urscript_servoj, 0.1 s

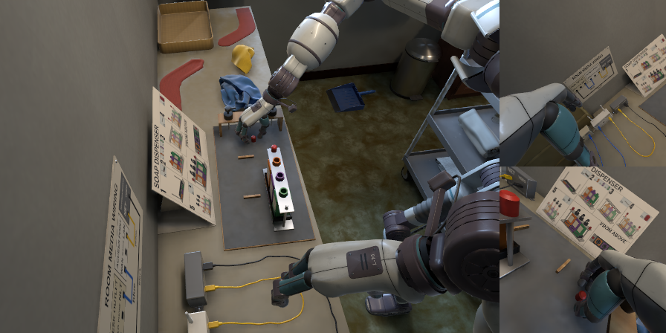R joints 107 62 -119 105 43 -29 55, 686 -315 36, -1 1 -100, 95 31 0, 32, tips 21 32 153, 34 85 154, 9 84 154. L joints 71 74 -14 124 77 -98 37, 567 414 513, 0 0 -100, -100 0 0, 119, tips 21 13 152, 30 -130 154, 6 -130 154. Torso joints 489. Base. Camera 686 579 1054, 1 -59 -81, -100 -2 0
servoj([1.8674, 1.0867, -2.0856, 1.8338, 0.7445, -0.5143, 0.9624]) # right
rq_move(187) # right
set_thumb([0.021, 0.032, 0.153]) # right
set_index([0.034, 0.085, 0.154]) # right
set_middle([0.009, 0.084, 0.154]) # right
servoj([1.2351, 1.2952, -0.2374, 2.1669, 1.3358, -1.7049, 0.6423]) # left
rq_move(0) # left
set_thumb([0.021, 0.013, 0.152]) # left
set_index([0.030, -0.130, 0.154]) # left
set_middle([0.006, -0.130, 0.154]) # left
set_torso([0.489])
set_base([0.000, 0.000, 0.0000])

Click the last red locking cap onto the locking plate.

servoj([1.8559, 1.0847, -2.0803, 1.8291, 0.7321, -0.5110, 0.9706]) # right
rq_move(193) # right
set_thumb([0.022, 0.034, 0.153]) # right
servoj([1.2340, 1.2957, -0.2371, 2.1668, 1.3362, -1.7040, 0.6422]) # left
